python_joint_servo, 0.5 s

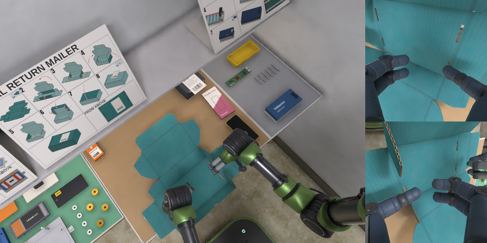R joints -7 -5 102 -6 -97 -81, 437 -115 901, 4 56 -83, 4 83 56, 16, tips 0 -16 127, 12 17 129, -12 17 129. L joints -21 -4 97 -16 -93 -63, 448 61 873, 16 -43 -89, -4 90 -44, 51, tips 0 34 132, 12 -33 134, -12 -34 134. Torso joints 757. Base. Camera 267 145 2052, 34 -23 -91, -62 -78 -4
right.servo_j([-0.116, -0.083, 1.777, -0.109, -1.697, -1.414])
right.gripper.move(0.016)
right.move_thumb(0.000, -0.016, 0.127)
right.move_index(0.012, 0.017, 0.129)
right.move_middle(-0.012, 0.017, 0.129)
left.servo_j([-0.365, -0.068, 1.692, -0.271, -1.615, -1.095])
left.gripper.move(0.051)
left.move_thumb(0.000, 0.034, 0.132)
left.move_index(0.012, -0.033, 0.134)
left.move_middle(-0.012, -0.034, 0.134)
torso.move(0.757)
base.move(0.000, 0.000, 0.000)

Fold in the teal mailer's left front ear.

right.servo_j([-0.496, 0.053, 1.522, -0.529, -1.705, -1.093])
right.gripper.move(0.021)
right.move_thumb(0.000, -0.020, 0.129)
right.move_index(0.012, 0.019, 0.130)
right.move_middle(-0.012, 0.019, 0.130)
left.servo_j([-0.149, -0.401, 2.016, 0.024, -1.566, -0.772])
left.gripper.move(0.046)
left.move_thumb(0.000, 0.033, 0.129)
left.move_index(0.012, -0.031, 0.131)
left.move_middle(-0.012, -0.032, 0.131)
